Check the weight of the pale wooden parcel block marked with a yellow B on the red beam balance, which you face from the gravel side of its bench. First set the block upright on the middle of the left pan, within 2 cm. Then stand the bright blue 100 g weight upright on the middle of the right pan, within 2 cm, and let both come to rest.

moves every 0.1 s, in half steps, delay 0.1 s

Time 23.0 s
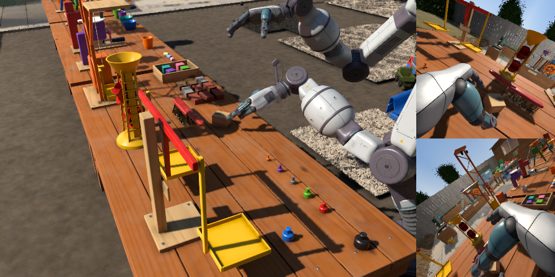C530 R531591600450542424417501556119t521486652i530630654m506630655e659649656 L517658566426557536544500590058t521496654i521388655m509445593e635667486

L463518509t500496500e481496515
L469520511t500497500i500503500e485496514
L475520511t500497500e488498511
L482516509t500497500i500503500e491498510
L487512508t500497500i500503500
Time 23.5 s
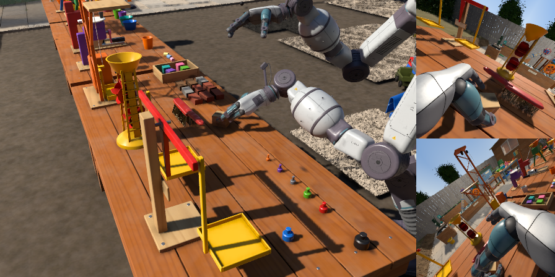C530 R531591600450542424417501556119t521486652i530630654m506630655e659649656 L508661568427557536544500590051t521491654i521392655m509445593e629666489

L492506504t500497500i500503500
Lt500497500i500503500
Lt500497500i500503500
Lt500497500i500504500
Lt500496500i500504500
Li500504500
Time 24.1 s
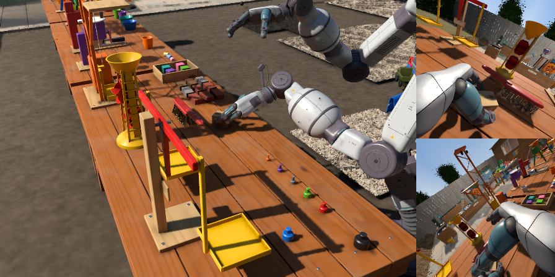C530 R530591600450542424417501556119t521486652i530630654m506630655e659649656 L506663569426557536544500590043t521485654i521398655m509445593e628665491

Lt500496500i500505500
Lt500497500i500505500
Lt500496500i500506500
Lt500496500i501506500
Lt500496500i501506500
Lt500496500i500502500
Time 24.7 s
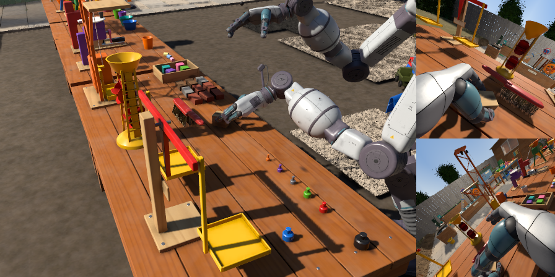C530 R530592600450542424417501556119t521486652i530630654m506630655e659649656 L506663569426557536544500590032t521479654i521407655m509445593e628665490

Lt500496500
Li500505499m500500499
Lt501492499i502511498m500500496
Lt501488498i502517497
Lt501486497m500500496
Lt501485497i502516497m500500496
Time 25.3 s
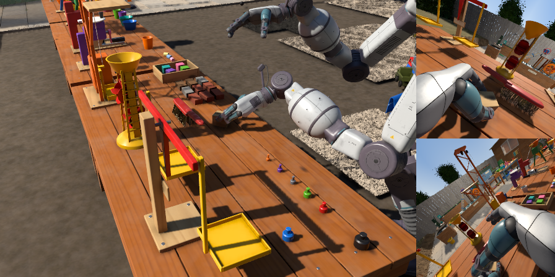C530 R530592600450542424417501556119t521486652i530630654m506630655e659649656 L506664569427557536544500590027t521476654i522411655m509445590e629665490

Li502515497m500500496
Lm500500496
Lm500500496
L501496498
L501482490m500500496
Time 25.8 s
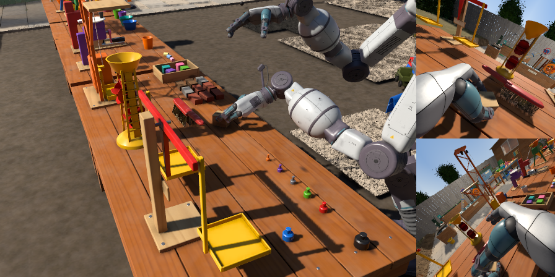C530 R530592600450542424417501556119t521486652i530630654m506630655e659649656 L506664569427557536544500590027t521476653i522411655m509445584e628665490

L504462476
L505442453500496500500e494494473
L508434435500494500500m500499498e493492462
L510436419500490500500e498494460
L511444409500486500500e504496461
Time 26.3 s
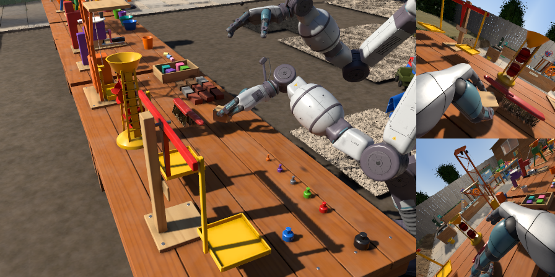C530 R530591600450542424417501556119t521486652i530630654m506630655e659649656 L507655562426557535542500591027t521476653i522411655m509445580e628664485

L509452400500482500500e509496461
L511462396500480500500e511494459
L511472394497480501500e516494457
L511478394497478501500e518496457
L512484392500478500500e519496460
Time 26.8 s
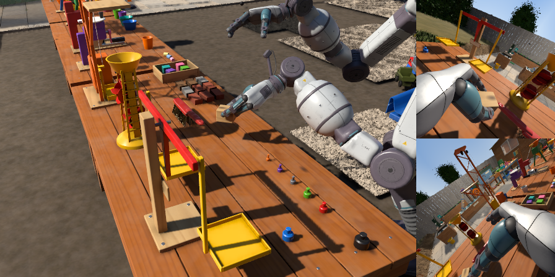C530 R531591600450542424417501556119t521486652i530630654m506630655e659649656 L510641534421557524528500596028t521476653i522411655m509444579e631663474

L512486392500476500500e519496460
L512492390500476500500e521494461
L511494390498476499500e522494463
L511496390498476499500e522494465
L510494392498476499500e521492467
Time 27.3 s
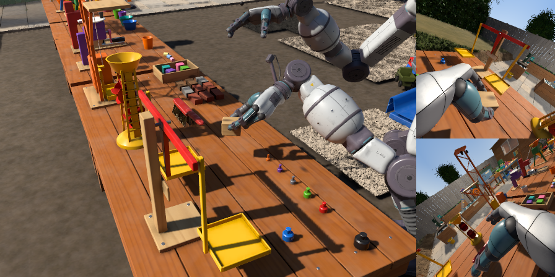C530 R531591600450542424417501556119t521486652i530630654m506630655e659649656 L513638505418557508509499600028t521476653i522411655m509444579e637662463

L512496392500474500500e521492469
L512496392500474500500e518492470
L512498390498476499500e518494470
L511496390498476499500e516492470
L510496392500476500500e516490471
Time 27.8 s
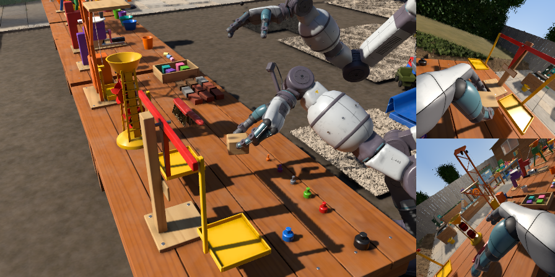C530 R530592600450542424417501556119t521486652i530630654m506630655e659649656 L516637476419557490488500599028t521476653i522411655m509444579e642660454

L510496392500476500500e513490473
L510498392498478499500e512490475
L508496391498478499500e510490476
L506496391500478500500e508488475
L506498392500480500500e506488477
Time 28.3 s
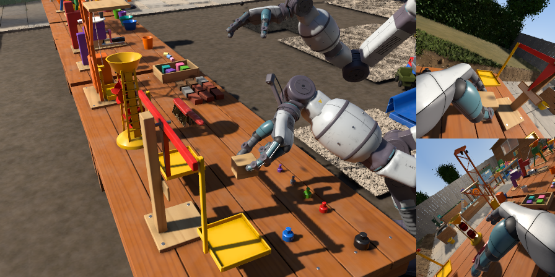C530 R530591600450542424417501556119t521486652i530630654m506630655e659649656 L519636446422557475469500595028t521476653i522411655m509444579e646657447

L502500391498480499500e504488476
L496502389498482499500e499486477
L489504391500486500500e495484475
L481506395500488500500e493484475
L474510405e488482477
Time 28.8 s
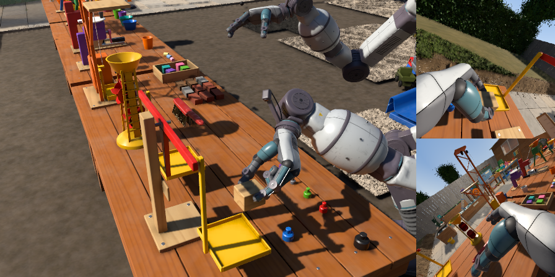C530 R530592600450542424417501556119t521486652i530630654m506630655e659649656 L519636417427558463454499589028t521476653i522411655m509444579e647653440

L465514421e483484480
L461514445e481488487
L464512467e477490494
L477508486
hold
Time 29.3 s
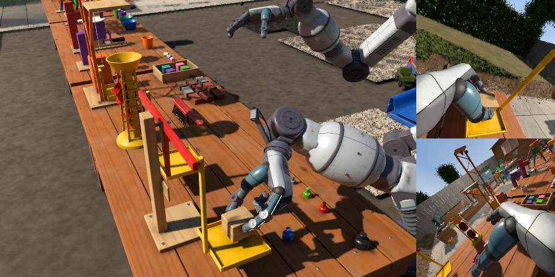C530 R530591600450542424417501556119t521486652i530630654m506630655e659649656 L511639398429558460451500587028t521476653i522411655m509444579e643650436

L499500502
hold
hold
hold
L496512499
L492524498
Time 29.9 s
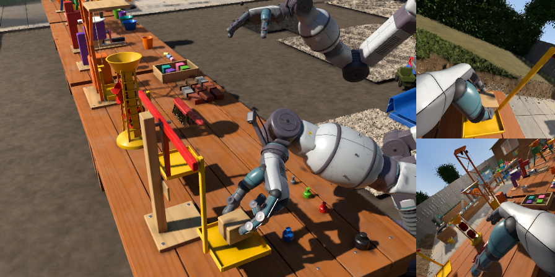C530 R530592600450542424417501556119t521486652i530630654m506630655e659649656 L510640398428557460451500587028t521476653i522411655m509444579e642649436

L494532500
L497532501
L499530502e507504504
L499528502e508502502
L499524502e506504502
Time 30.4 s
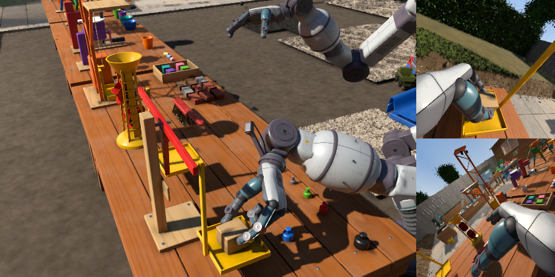C530 R530591600450542424417501556119t521486652i530630654m506630655e659649656 L509647398428558460451500587028t521476653i522411655m509444579e643651438

L499520502
L500510500
hold
Lt503485497
hold
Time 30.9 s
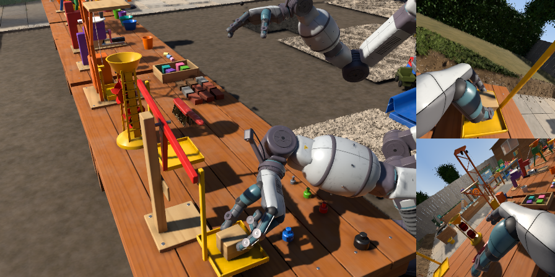C530 R530591600450542424417501556119t521486652i530630654m506630655e659649656 L508651398428557460451500587028t521476653i522411655m509444579e644652439

hold
L500502500t500492499i501508499
L500504500t499500500i500501500
Lt499501500i500499500
hold
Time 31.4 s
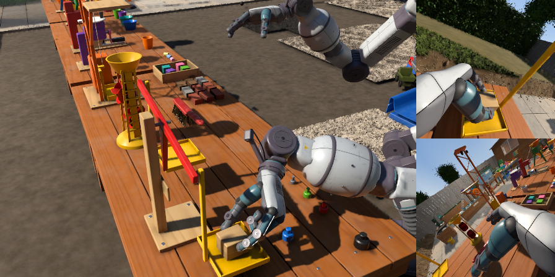C530 R530591600450542424417501556119t521486652i530630654m506630655e659649656 L508652398428557460451500587029t521477653i522411655m509444579e644652439

Lt500501500i500499500
L501498503i500499500
L512486508t500505500i499495500m500500501
L527470515t500507500i499491500m500501506
L541454522t500509500i500489500m500502509e523500493
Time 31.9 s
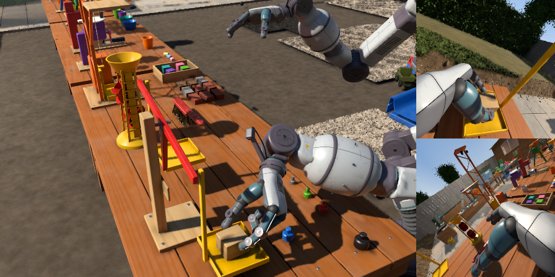C530 R530592600450542424417501556119t521486652i530630654m506630655e659649656 L510650399428557460452500587035t521481653i521406655m509444579e644652439

L547448524t500509500i500489500m500502509e526498490
L545450523m500500507e521498492
L536458520t500503500m500499505e516500495
L522476511
Lm500500502
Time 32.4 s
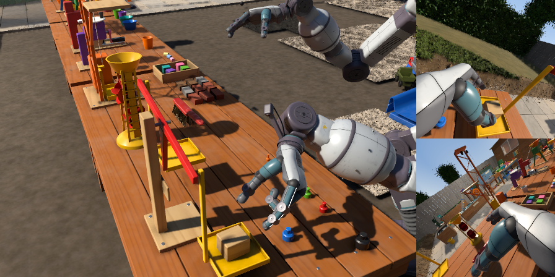C530 R531592600450542424417501556119t521486652i530630654m506630655e659649656 L521638405428557461452500588050t521491653i521394655m509446591e650652437

hold
hold
L519502513t500498500
L541506528t500495500i500503500
L565512540e553514513
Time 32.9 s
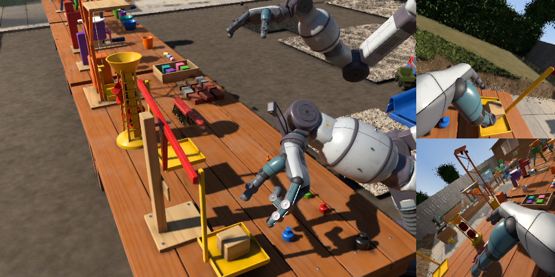C530 R530592600450542424417501556119t521486652i530630654m506630655e659649656 L524638406428558460451500587049t521490653i521394655m509446593e652653437

L575516547501498498500t500496500i500503500e563514512
L583520550501498496500t501500500i500499500e568514516
L582520552t501496500i501503500m500500499e569514520
L584522552501498496500t500499500i500500499m500500501e572518530
L582526552t499500500i500499500e576532565
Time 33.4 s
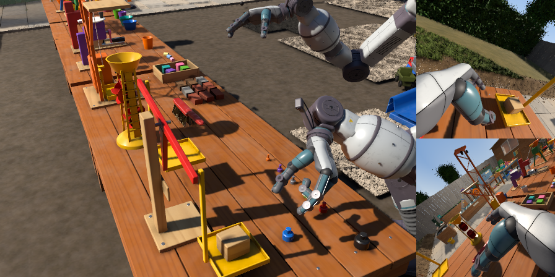C530 R530592600450542424417501556119t521486652i530630654m506630655e659649656 L544642419429559460451500587042t522485653i522397655m509446592e668656441

L577538548t500495500i500505500m500500499e580530570
L566550542503498499500t500501500i500502500m499500500e576516552
L531558521t500501500i500502500e546506526
L494560500501500498500m500500501e513504513
L473550487e492504506
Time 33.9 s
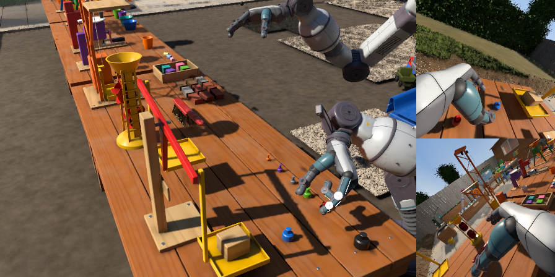C530 R531591600450542424417501556119t521486652i530630654m506630655e659649656 L559654428431560460450500586041t521484653i522399655m508446593e687661454

L471534484501500498500e485502501
L485516489
L495504496
hold
hold
L486500485t500498500i500502500
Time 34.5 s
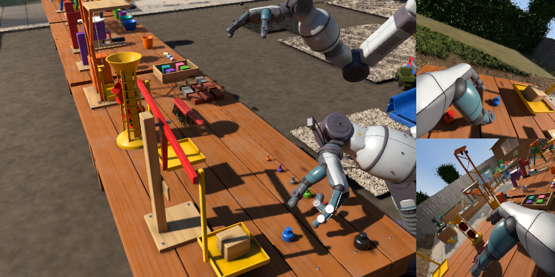C530 R531591600450542424417501556119t521486652i530630654m506630655e659649656 L554660426432561460450500586042t521485653i521399655m509446593e685662455

L474504469t500495500i500505500
L466512464e475496486
L468520471t500495500i500505500e477496486
L469522477t500496500i500505500e480500491
L476524484t500496500i500505500e484502497
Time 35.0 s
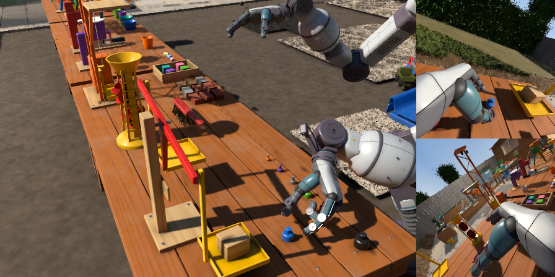C530 R530591600450542424417501556119t521486652i530630654m506630655e659648656 L548663420432561460450500586035t521480653i522404655m509446593e680661452

L480520489t500497500i500506500
L485514493t500496500i500506500
L493508496t501496500i501506500
Lt501496500i501506500
Lt500496500i501506500
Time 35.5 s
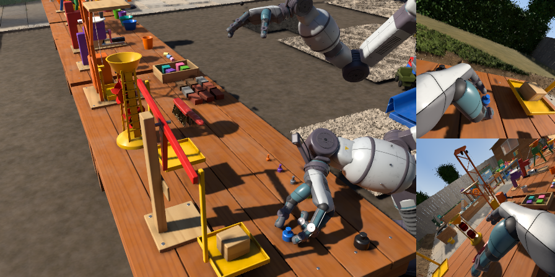C530 R530591600450542424417501556119t521486652i530630654m506630655e659649656 L543667417432561460450500586025t521475653i522413655m509446593e677662452

Lt500496500i501505500
Lt500496500i501505500
Lt500495500i500505500
Lt500495500i500505500
Lt499495500i500506500
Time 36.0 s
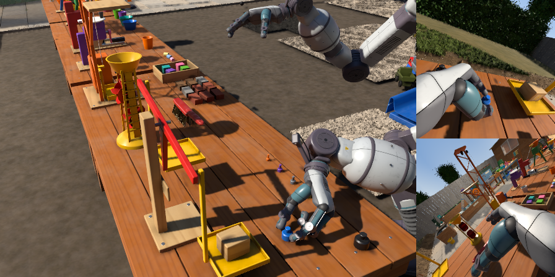C530 R530591600450542424417501556119t521486652i530630654m506630655e659649656 L543667417432561460450500586015t522469653i524420655m509446593e677662452

Lt500499500i500501500
Lt500496499i501505499m500500499
Lt501492498i502508497m500500496
Lt501489497i502511496
Li501510497m500500496
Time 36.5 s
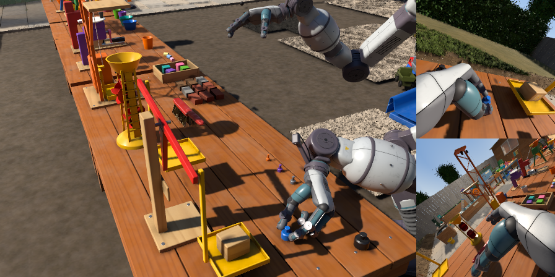C530 R530592600450542424417501556119t521486652i530630654m506630655e659649656 L543667417432561460450500586011t522466653i524423655m509446592e677662452

Lt501488497i501511497m500500496
L499496502m500500496
L496478505t501489498m500500496
L491456510e479498493
L483432520m500500496e463496490
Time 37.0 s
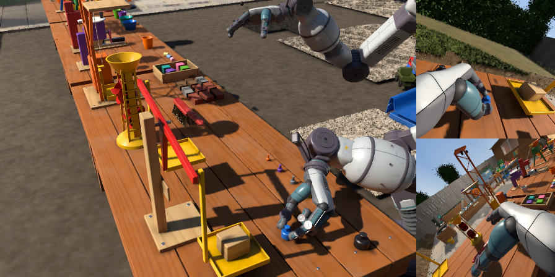C530 R530592600450542424417501556119t521486652i530630654m506630655e659649656 L543666417431561460450500587010t521466653i524424655m509446585e676662452

L473418531500502500500e446498493
L462414545500504500500m500500496e429500500
L452422556e417504515
L443434566500504500500m500499498e410520563
L439444573e408532615
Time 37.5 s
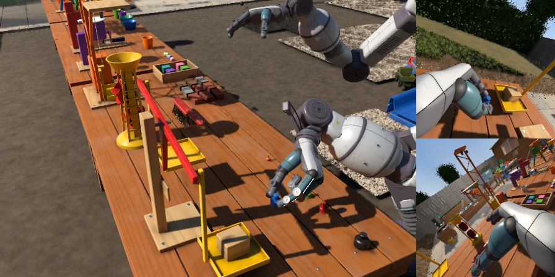C530 R531591600450542424417501556119t521486652i530630654m506630655e659649656 L535646427431561462451500587010t521466653i524424655m509445580e661662452

L434458580499504502500e413532640
L431466583499504502500e419518627
L430478585499504502500e425504594
L429482584497504501500e430492561
L429488582498504499500e434486548
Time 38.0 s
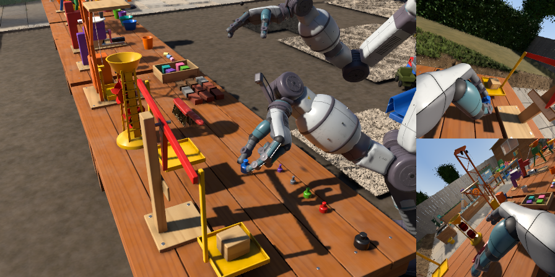C530 R530592600450542424417501556119t521486652i530630654m506630655e659649656 L518635447430561464454500589011t521466653i524424655m509445579e637667482

L427490582500506500500e435482546
L423492580e435480546
L421494575501504503500e435478544
L415496569501504503500e433474544
L411502559500504500500e435470540
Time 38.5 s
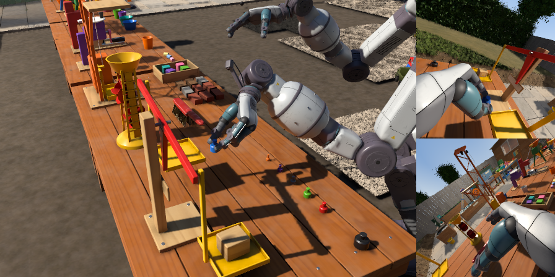C530 R530592600450542424417501556119t521486652i530630654m506630655e659649656 L498633468429561466457500590011t521466653i524424655m509445579e619662494

L413506541500504500500e440468531
L419512522e449470521
L436514502e461476509
L452514491
L476508490
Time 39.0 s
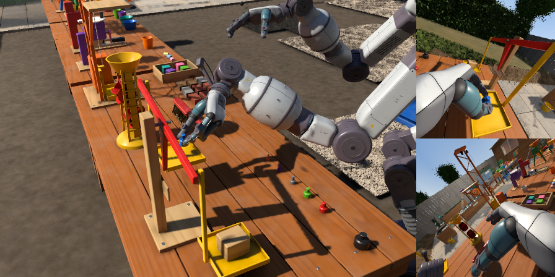C530 R530592600450542424417501556119t521486652i530630654m506630655e659649656 L476635478428561467458501591011t521466653i524424655m509445579e604654502

hold
hold
hold
hold
hold
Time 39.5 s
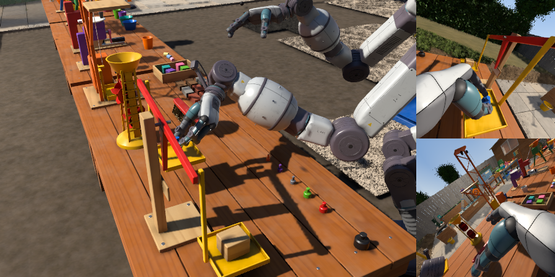C530 R530592600450542424417501556119t521486652i530630654m506630655e659649656 L473636476428561467459500591011t521466653i524424655m509445579e602653502

L501500498
hold
hold
hold
L501514498
L501528496
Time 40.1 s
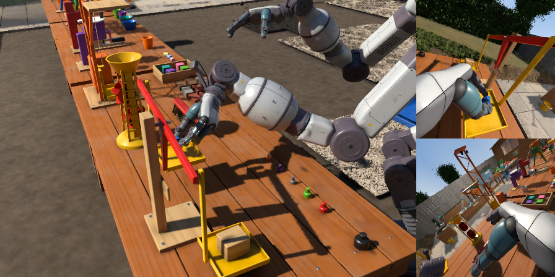C530 R530592600450542424417501556119t521486652i530630654m506630655e659649656 L473636476428561467459500591011t521466653i524424655m509445579e603653501

L501536498
L500534500
L499532502
L499532502e508506494
L499528502e505504485
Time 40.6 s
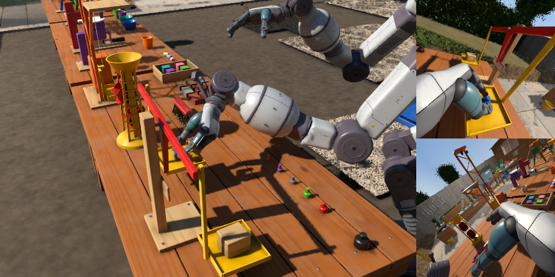C530 R531591600450542424417501556119t521486652i530630654m506630655e659649656 L473645476428561467459500591011t522466653i524424655m509445579e605655501

L499524502e504502480
hold
L500504500
hold
hold
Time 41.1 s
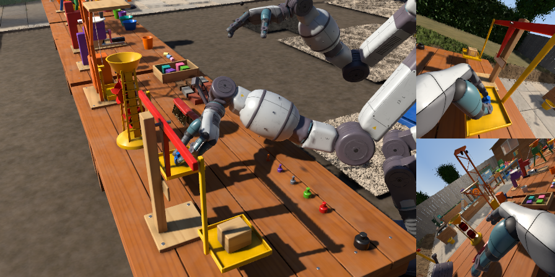C530 R531591600450542424417501556119t521486652i530630654m506630655e659649656 L473649476428561467459500591011t522466653i524424655m509445579e606655499

Lt502488497i501510497
hold
hold
hold
Lt501492498i501507498
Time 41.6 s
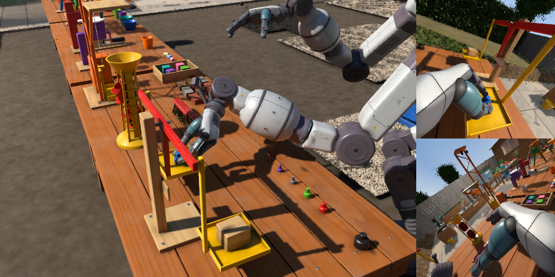C530 R530592600450542424417501556119t521486652i530630654m506630655e659649656 L473649476428561467459500591011t522465653i524424655m509445579e606655499

L500504500t500498500i500502500
Lt500501500i500499500
hold
Lt500501500
L502496501i500499500
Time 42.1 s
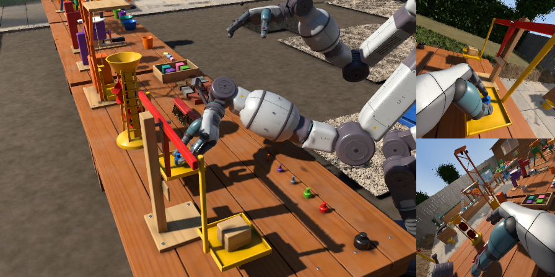C530 R530592600450542424417501556119t521486652i530630654m506630655e659649656 L473650476428561467459500591013t522467654i523422655m509445579e606655499

L511484506t500503500i499497500
L523468512t500507500i499491500m500502504
L540448519t500509500i499489500m500500505
L551432523t500510500i499488500m500503507e512508502
L563424527i499491500m500500508e512508502
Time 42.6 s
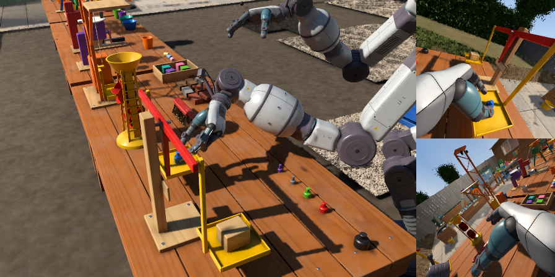C530 R530592600450542424417501556119t521486652i530630654m506630655e659649656 L479641479428561468459500591025t522475654i522412655m509446583e608656500

L567424528t499503500m500500508e511506506
L562430529e510504509
L556438527t500499500e505502510
L544452521e501500509
L533464515m500500501e498500506
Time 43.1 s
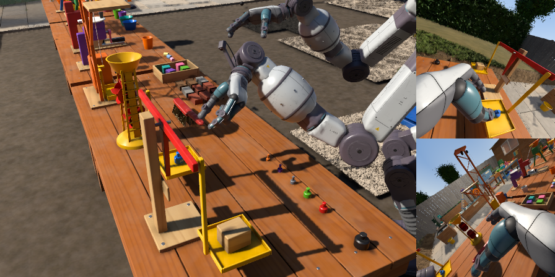C530 R531591600450542424417501556119t521486652i530630654m506630655e659649656 L495623486427561468459500591033t521479654i522405655m509446592e611658501

L517480507
hold
hold
hold
hold
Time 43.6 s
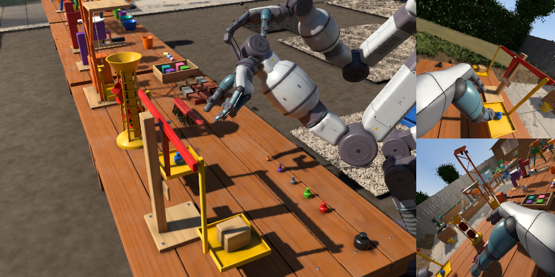C530 R530592600450542424417501556119t521486652i530630654m506630655e659649656 L498620488428561467459500591032t521479654i522405655m509446593e611658502

hold
hold
hold
hold
hold
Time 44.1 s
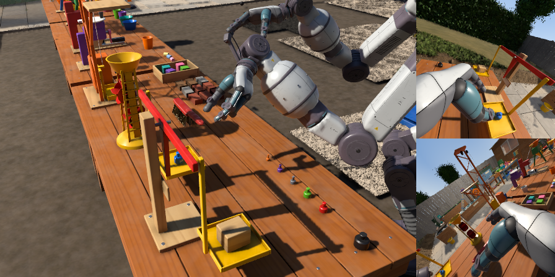C530 R531591600450542424417501556119t521486652i530630654m506630655e659649656 L498620488428561467459500591032t521479654i522405655m509446593e611658502

hold
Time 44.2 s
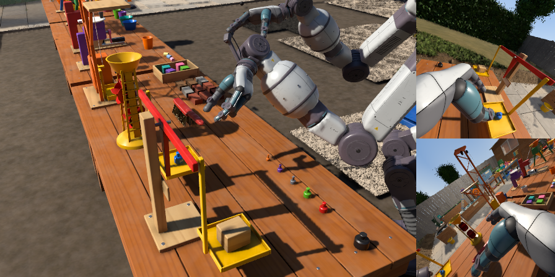C530 R531591600450542424417501556119t521486652i530630654m506630655e659649656 L498620488428561467459500591032t521479654i522405655m509446593e611658502

hold
hold
hold
hold
hold
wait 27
done
